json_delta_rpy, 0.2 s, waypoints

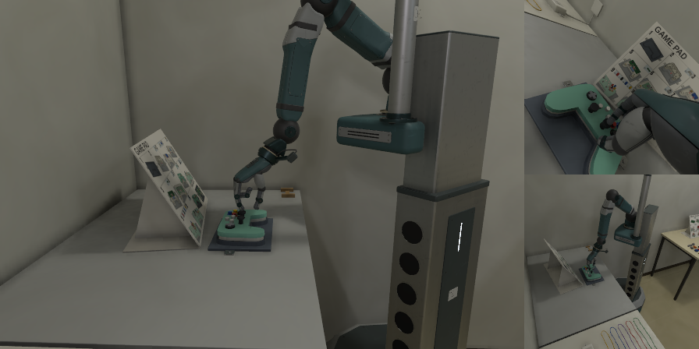R 203 455 855, -2 1 -100, 36 93 1, 14, tips 15 26 124, 16 67 126, 7 43 74. Base. Camera -640 974 1178, 81 -54 -23, -56 -83 -1

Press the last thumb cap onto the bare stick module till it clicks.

{"arm": {"position": {"x": -0.5, "y": -1.9, "z": -10.2}, "rotation": {"roll": -0.5, "pitch": 0.2, "yaw": 0.0}, "thumb": {"thumb_x": 0.2, "thumb_y": -0.3, "thumb_z": 0.1}, "index": {"index_x": -0.6, "index_y": 0.6, "index_z": 0.2}, "middle": {"middle_x": 0.0, "middle_y": 0.0, "middle_z": -0.1}}, "base": {"forward": -0.1, "left": 0.0, "turn_left": 0.0}}
